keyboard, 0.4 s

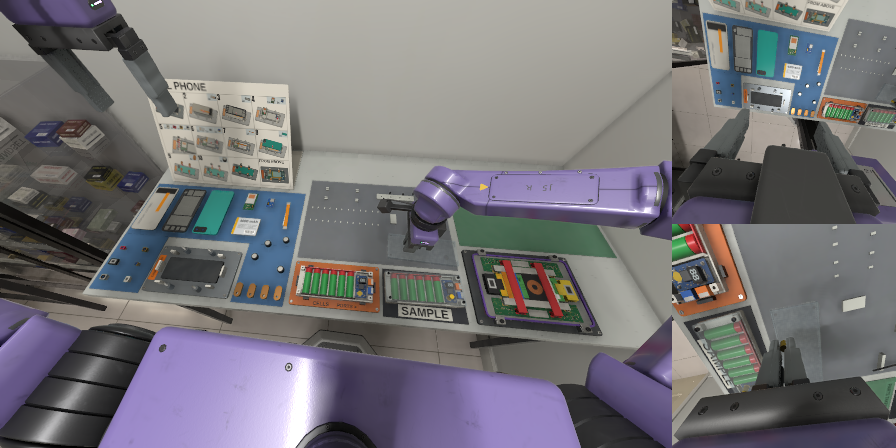R 188 513 258, 1 100 0, 14 0 99, 9. L -300 184 327, 0 100 0, 99 0 -12, 94. Base. Head 7 58. Camera 1382, 0 85 53, 100 0 0

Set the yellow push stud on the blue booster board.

R> a83 r1 s69 e2 x9
